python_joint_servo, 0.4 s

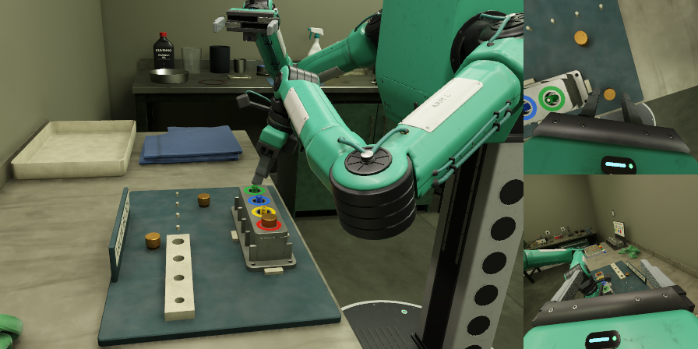R joints 45 49 -27 130 -86 45 -10, 496 -93 362, 32 94 -13, 95 -32 1, 110. L joints 64 32 -77 126 -126 93 62, 468 51 68, 28 -13 -95, -44 -90 0, 41. Torso joints 610. Camera 624 942 424, -16 -92 -36, -99 16 3
right.servo_j([0.788, 0.851, -0.473, 2.277, -1.500, 0.782, -0.176])
right.gripper.move(0.110)
left.servo_j([1.116, 0.553, -1.349, 2.202, -2.194, 1.628, 1.080])
left.gripper.move(0.041)
torso.move(0.610)

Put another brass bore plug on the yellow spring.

left.servo_j([1.102, 0.561, -1.357, 2.198, -2.211, 1.613, 1.074])
